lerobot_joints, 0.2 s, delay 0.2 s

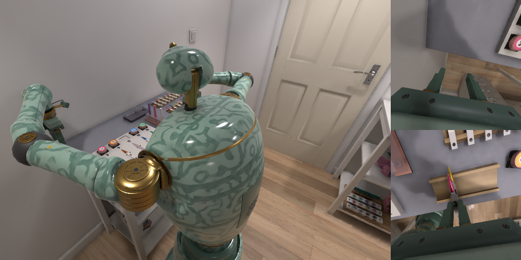R joints 101 86 -77 138 138 -119 93, 357 -340 65, 0 0 -100, 0 -100 0, 12. L joints 109 23 -87 54 131 -119 -19, 667 213 82, 0 0 -100, -100 1 0, 50. Torso joints 206. Base. Camera -169 420 625, 44 -68 -59, -82 -57 3
{"right_j1.pos": 101.0, "right_j2.pos": 85.6, "right_j3.pos": -77.0, "right_j4.pos": 138.2, "right_j5.pos": 137.6, "right_j6.pos": -119.3, "right_j7.pos": 93.5, "right_grip.pos": 11, "left_j1.pos": 109.0, "left_j2.pos": 23.0, "left_j3.pos": -87.0, "left_j4.pos": 54.2, "left_j5.pos": 130.9, "left_j6.pos": -118.8, "left_j7.pos": -19.1, "left_grip.pos": 46, "t1.pos": 206.4, "forward.pos": 0.0, "left.pos": 0.0, "turn_left.pos": 0.0}

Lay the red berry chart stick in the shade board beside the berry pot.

{"right_j1.pos": 106.3, "right_j2.pos": 65.6, "right_j3.pos": -82.6, "right_j4.pos": 139.9, "right_j5.pos": 136.8, "right_j6.pos": -116.7, "right_j7.pos": 113.8, "right_grip.pos": 0, "left_j1.pos": 108.8, "left_j2.pos": 23.0, "left_j3.pos": -87.0, "left_j4.pos": 54.1, "left_j5.pos": 130.8, "left_j6.pos": -118.7, "left_j7.pos": -19.3, "left_grip.pos": 46, "t1.pos": 207.2, "forward.pos": 0.0, "left.pos": 0.1, "turn_left.pos": 0.0}
